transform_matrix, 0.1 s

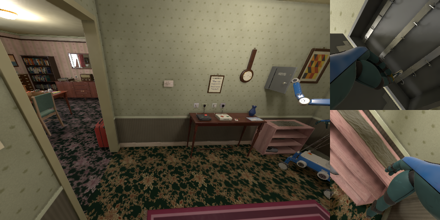R 211 -301 -27, -1 -4 -100, 98 -19 0, 96, tips 15 -12 123, 21 106 124, 4 106 125. L 784 213 608, 78 -8 -62, -61 6 -79, 2, tips 14 -36 124, 21 -55 125, 4 -52 124. Base. Camera -120 2648 838, 83 -39 -40, -41 -91 3
right matrix: 0.192 0.981 -0.005 0.211 0.980 -0.193 -0.040 -0.301 -0.040 0.002 -0.999 -0.027; gripper: 0.096; thumb: 0.015 -0.012 0.123; index: 0.021 0.106 0.124; middle: 0.004 0.106 0.125
left matrix: -0.104 -0.613 0.783 0.784 -0.995 0.065 -0.082 0.213 -0.001 -0.787 -0.617 0.608; gripper: 0.002; thumb: 0.014 -0.036 0.124; index: 0.021 -0.055 0.125; middle: 0.004 -0.052 0.124
base: 0.000 0.000 0.000

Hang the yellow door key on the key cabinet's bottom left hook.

right matrix: 0.192 0.981 -0.005 0.211 0.981 -0.192 -0.038 -0.302 -0.038 0.003 -0.999 -0.028
left matrix: -0.104 -0.611 0.785 0.805 -0.995 0.065 -0.081 0.210 -0.002 -0.789 -0.615 0.592; gripper: 0.001; thumb: 0.016 -0.045 0.121; index: 0.021 -0.048 0.122
